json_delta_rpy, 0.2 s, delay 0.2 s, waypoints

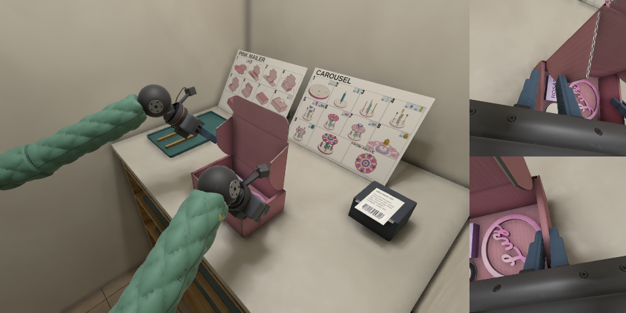R 769 -27 64, 64 3 -77, 5 -100 0, 9. L 785 233 156, 66 -24 -71, -11 -97 22, 26. Base. Camera 429 -379 589, 48 66 -58, 80 -60 -3

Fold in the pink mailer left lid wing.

{"right": {"position": {"x": 0.4, "y": 0.9, "z": -0.1}, "rotation": {"roll": 0.4, "pitch": -0.1, "yaw": 1.2}, "grip": 0.00}, "left": {"position": {"x": 35.9, "y": -52.1, "z": 0.0}, "rotation": {"roll": 9.7, "pitch": 0.1, "yaw": 8.5}}, "base": {"forward": -0.1, "left": 0.0, "turn_left": 0.0}}
